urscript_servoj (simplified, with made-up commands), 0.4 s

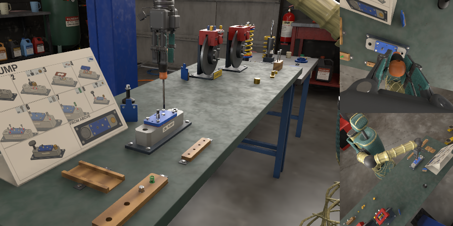R joints 126 10 68 84 126 81 73, 735 139 248, 1 0 -100, -15 -99 0, 31. Torso joints 468. Camera 326 1094 453, 35 -87 -36, -93 -38 0
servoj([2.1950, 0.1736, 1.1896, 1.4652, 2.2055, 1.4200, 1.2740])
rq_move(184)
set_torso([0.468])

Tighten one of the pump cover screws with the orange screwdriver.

servoj([2.1040, 0.1977, 1.3189, 1.4627, 2.0952, 1.5081, 0.4734])
rq_move(203)
